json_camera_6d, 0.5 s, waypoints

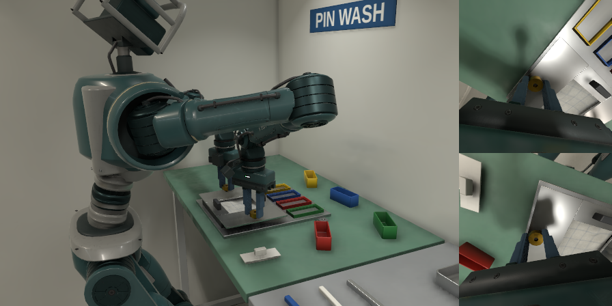R 66 158 1030, 4 96 28, -77 -15 63, 27. L -9 104 1237, 4 96 27, 72 16 -67, 28. Base. Camera 484, -4 -96 -27
{"right": {"position": [0.066, 0.158, 1.030], "rotation": [-0.642, 0.236, -0.730, -0.766, -0.148, 0.626], "gripper": 0.027}, "left": {"position": [-0.009, 0.104, 1.237], "rotation": [0.691, -0.221, 0.688, 0.722, 0.159, -0.674], "gripper": 0.028}, "base": [0.000, 0.000, 0.000]}

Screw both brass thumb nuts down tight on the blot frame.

{"right": {"position": [0.067, 0.159, 1.030], "rotation": [-0.759, 0.209, -0.616, -0.649, -0.184, 0.738], "gripper": 0.000}, "left": {"position": [-0.010, 0.105, 1.238], "rotation": [0.806, -0.189, 0.561, 0.591, 0.201, -0.782], "gripper": 0.000}, "base": [0.000, 0.000, 0.000]}
